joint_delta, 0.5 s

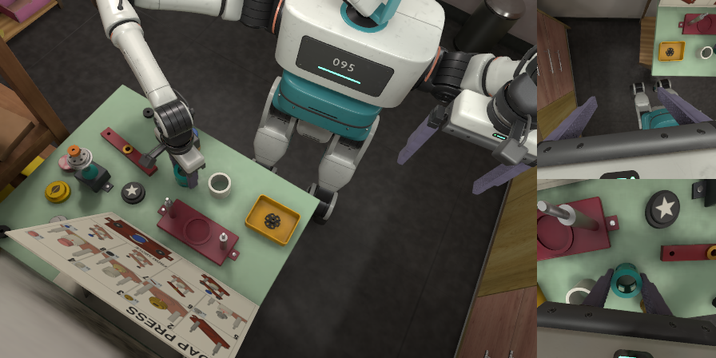R joints 112 58 -120 116 -85 74 82, 405 -270 871, 0 0 -100, -46 -89 0, 54. L joints 157 41 -117 94 -41 107 -131, 350 225 1220, 0 0 -100, 0 -100 0, 128. Torso joints 326. Camera 745 -13 1758, -43 -5 -90, -36 92 12

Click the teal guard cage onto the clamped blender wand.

R569523519468563572439485 L500500500501500499500500
